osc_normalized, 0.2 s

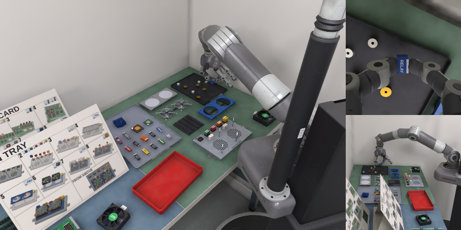R 756 21 53, 9 -18 -98, -67 -74 7, 9, tips 0 -18 175, 30 113 166, 0 14 177, -30 113 166. Base. Camera -482 576 885, 75 -19 -63, -27 -96 -3

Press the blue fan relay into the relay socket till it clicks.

[-0.112, 0.062, 0.078, 0.000, -0.001, 0.195, 1.00, 0.000, 0.000, 0.000, 0.000, -0.031, 0.019, 0.000, 0.000, 0.000, 0.000, -0.029, 0.016, 0.000, 0.000, 0.000]
